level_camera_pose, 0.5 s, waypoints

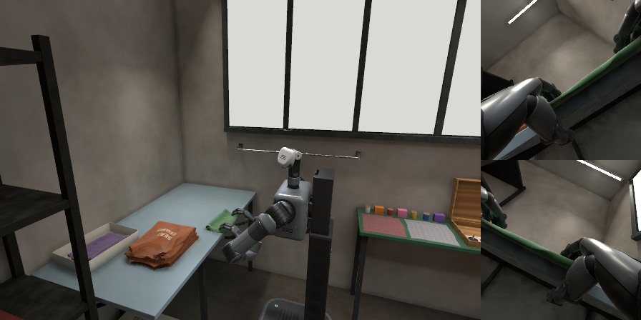R -42 893 1729, -93 35 6, -34 -93 13, 62, tips 17 7 124, 27 86 125, 6 86 125, -16 86 121. L -109 896 1553, -85 35 38, 33 94 -12, 62, tips 17 -8 124, 27 -86 125, 6 -86 124, -16 -86 121. Base. Camera 1680, 0 26 97, 100 1 0
R490723682407535506466407513062t500500500i500500500m500500500r500500500 L473724638415535538533594488062t500500500i500500500m500500500r500500500 B500500500

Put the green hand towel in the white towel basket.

R492724682406534507467406512049t500506500i500495500m500494500r500494500 L474725638415535538533594488047t500487499i499509500m500506500r501508500 B500500501
